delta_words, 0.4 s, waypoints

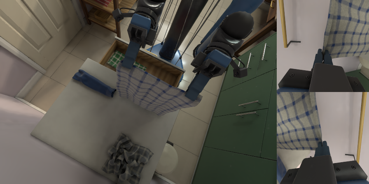R -4 332 188, -33 34 -88, -12 -94 -32, 3. L 176 332 98, -51 34 -79, 18 94 29, 9. Base. Camera 1521, 8 95 30, 100 -8 0

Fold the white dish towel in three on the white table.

R right 5 down 10 away 8 tipaway 0 open 2 L right 5 down 10 away 8 tipaway 0 close 4 B500500500
